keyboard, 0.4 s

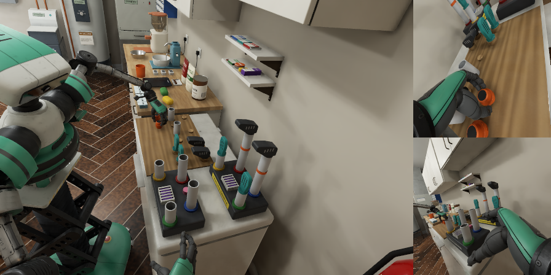R -30 679 341, -34 45 83, 72 -45 53, 96, tips 15 -12 123, 21 106 124, 4 106 125, -13 107 122, -28 104 102. L -203 807 1192, 0 100 0, -86 0 50, 45, tips 15 -15 125, 24 -75 125, 6 -76 125, -10 -40 66, -21 -39 59. Base. Camera 857, 7 60 80, 99 -12 0

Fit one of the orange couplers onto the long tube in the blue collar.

L> f8 x20 thumb 1 -15 -4 index -1 7 -2 middle 0 8 -3 ring 0 0 -2
